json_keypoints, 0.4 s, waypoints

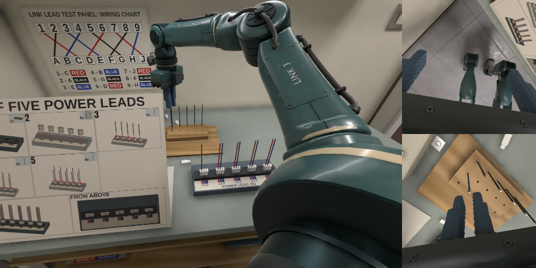R 576 -360 142, -1 1 -100, 30 -95 -1, 12. L 460 233 269, 0 0 -100, 0 -100 0, 110. Base. Head -43 35. Camera 94 -60 404, 60 -55 -58, -68 -73 0
{"right": {"points": [577.3, -361.0, 262.0, 571.2, -344.5, 142.2, 580.9, -375.4, 141.8]}, "left": {"points": [460.4, 232.9, 389.3, 460.5, 167.8, 269.3, 460.3, 297.8, 269.2]}, "base": [0.0, 0.0, 0.000], "head": [-0.746, 0.613]}

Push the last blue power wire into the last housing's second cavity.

{"right": {"points": [576.0, -362.3, 232.9, 570.5, -345.1, 113.1, 580.3, -376.0, 112.6]}, "left": {"points": [460.4, 232.9, 389.2, 460.4, 167.8, 269.2, 460.3, 297.8, 269.2]}}
